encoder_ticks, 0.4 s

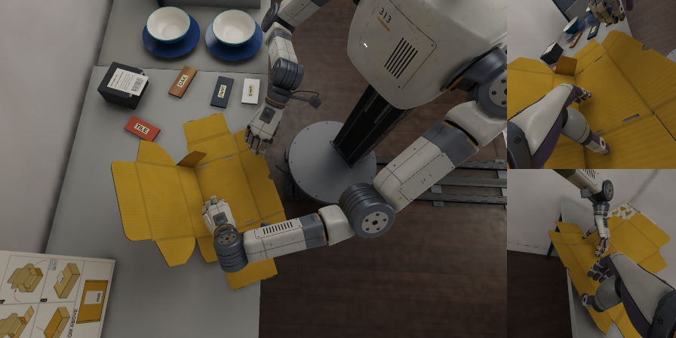R joints 11 30 -42 133 11 -74 35, 417 -50 873, 12 16 -98, 91 38 18, 36, tips 15 21 124, 21 72 125, 4 72 125, -13 73 122, -28 75 109. L joints 58 8 -47 38 81 -80 -86, 632 59 806, -1 -3 -100, 18 98 -3, 96, tips 15 13 123, 21 -104 125, 4 -106 125, -13 -107 122, -28 -104 102. Torso joints 710. Base. Camera 662 229 1728, -19 -26 -95, -83 55 1
2174,2384,1565,3560,2168,1203,2452,36,15,21,124,21,72,125,4,72,125,-13,73,122,-28,75,109,2706,2140,1519,2483,2966,1132,1073,96,15,13,123,21,-104,125,4,-106,125,-13,-107,122,-28,-104,102,710,0,0,2048

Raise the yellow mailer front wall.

2173,2385,1567,3562,2169,1203,2453,36,15,21,124,21,72,125,4,72,125,-13,73,122,-27,75,109,2697,2150,1519,2509,2965,1130,1086,96,15,13,123,21,-106,125,4,-105,125,-13,-106,122,-29,-105,102,710,0,0,2048
